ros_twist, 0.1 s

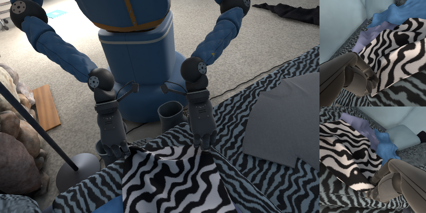R 646 140 332, 0 0 -100, 93 37 0, 3, tips 16 34 125, 24 55 126, 6 53 126, -13 48 121. L 584 356 325, 2 1 -100, -93 -37 -2, 0, tips 15 -45 120, 24 -50 124, 6 -53 123, -13 -49 121. Camera 923 374 826, -67 -24 -70, -22 97 -12

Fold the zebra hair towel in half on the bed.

right_twist: {linear: {x: -0.002, y: -0.018, z: 0.052}, angular: {x: 0.00, y: 0.00, z: 0.00}}
right_gripper: {position: 0.000}
right_thumb: {thumb_x: 0.019, thumb_y: 0.079, thumb_z: -0.071}
right_index: {index_x: -0.010, index_y: -0.051, index_z: -0.031}
right_middle: {middle_x: 0.000, middle_y: -0.032, middle_z: -0.017}
right_ring: {ring_x: 0.000, ring_y: 0.000, ring_z: 0.000}
left_twist: {linear: {x: -0.034, y: -0.017, z: 0.075}, angular: {x: -0.10, y: 0.14, z: 0.01}}
left_gripper: {position: 0.000}
left_thumb: {thumb_x: -0.003, thumb_y: -0.010, thumb_z: -0.004}
left_index: {index_x: -0.010, index_y: 0.011, index_z: -0.002}
left_middle: {middle_x: 0.000, middle_y: 0.000, middle_z: 0.000}
left_ring: {ring_x: 0.000, ring_y: 0.000, ring_z: 0.000}
